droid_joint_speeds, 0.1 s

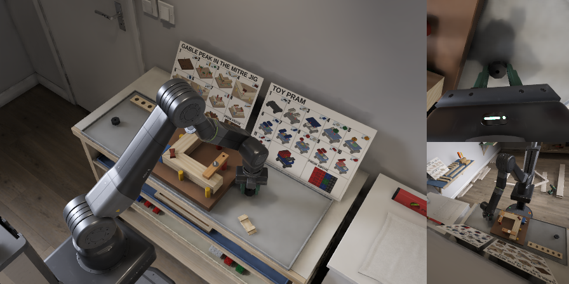R joints 19 55 80 0 45 -51, 554 -243 26, 0 0 -100, 53 -85 0, 40. Torso joints 470. Base. Camera -173 -611 1226, 53 39 -75, 59 -80 0

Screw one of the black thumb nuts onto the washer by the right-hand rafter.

[0.00, 0.00, -0.02, 0.00, 0.02, 0.00, 1.00, 0.000, 0.000, 0.000, 0.00]
